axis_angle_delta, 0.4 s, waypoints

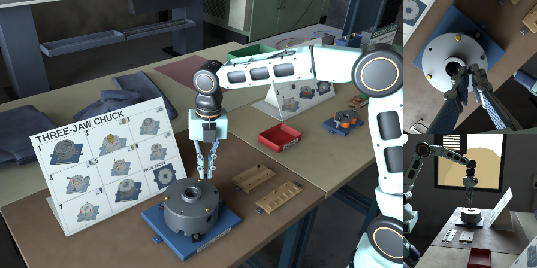R 508 76 187, 0 0 -100, -74 -67 0, 8. Camera 69 690 805, 50 -67 -55, -79 -61 3

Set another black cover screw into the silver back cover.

position: 0.2 8.4 -2.5; rotation: 0.01 -0.01 1.00 43.9; gripper: 0.0
